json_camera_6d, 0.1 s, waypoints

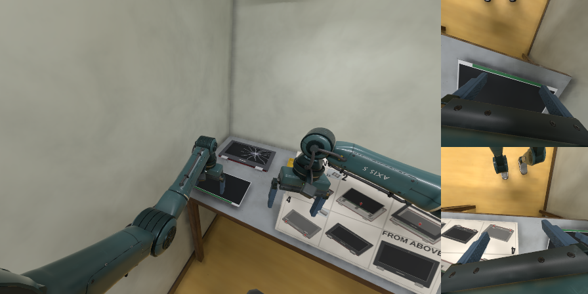R 206 174 468, -8 88 47, -98 -16 13, 110. L -49 167 687, 0 84 55, -92 -22 33, 110. Base. Camera 589, 0 -84 -55
{"right": {"position": [0.206, 0.174, 0.468], "rotation": [-0.185, 0.452, -0.872, -0.979, -0.158, 0.126], "gripper": 0.110}, "left": {"position": [-0.049, 0.167, 0.687], "rotation": [-0.396, 0.506, -0.766, -0.918, -0.216, 0.332], "gripper": 0.110}, "base": [0.000, 0.000, 0.000]}

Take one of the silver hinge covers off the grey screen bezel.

{"right": {"position": [0.129, 0.214, 0.528], "rotation": [-0.265, 0.403, -0.876, -0.960, -0.192, 0.202], "gripper": 0.110}, "left": {"position": [-0.050, 0.167, 0.687], "rotation": [-0.395, 0.507, -0.766, -0.919, -0.214, 0.332], "gripper": 0.110}, "base": [0.000, 0.000, 0.000]}
